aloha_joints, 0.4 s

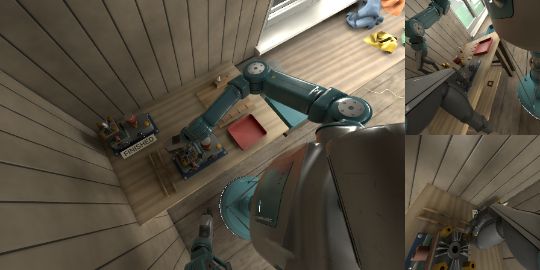R joints 75 27 -86 98 44 -63 52, 511 -36 201, 0 0 -100, 89 45 0, 4, tips 10 38 124, 24 52 124, 6 61 125. L joints -5 22 1 138 56 -99 -39, 280 183 173, 0 0 -100, -34 94 0, 64, tips 15 7 124, 15 -100 125, 7 -44 75. Torso joints 405. Base. Camera 303 118 993, 16 -31 -94, -92 -39 -3
[-0.091, 0.389, 0.013, 2.416, 0.970, -1.727, -0.678, 0.67, 0.015, 0.007, 0.124, 0.015, -0.100, 0.125, 0.007, -0.044, 0.075, 1.302, 0.467, -1.504, 1.715, 0.771, -1.095, 0.913, 0.04, 0.010, 0.038, 0.124, 0.024, 0.052, 0.124, 0.006, 0.061, 0.125, 0.405, 0.000, 0.000, 0.000]

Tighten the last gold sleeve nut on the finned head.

[-0.090, 0.389, 0.012, 2.415, 0.970, -1.727, -0.678, 0.67, 0.015, 0.007, 0.124, 0.015, -0.101, 0.125, 0.007, -0.044, 0.075, 1.303, 0.466, -1.504, 1.712, 0.770, -1.098, 0.915, 0.16, 0.011, 0.030, 0.124, 0.025, 0.061, 0.125, 0.006, 0.067, 0.125, 0.405, 0.000, 0.000, 0.000]
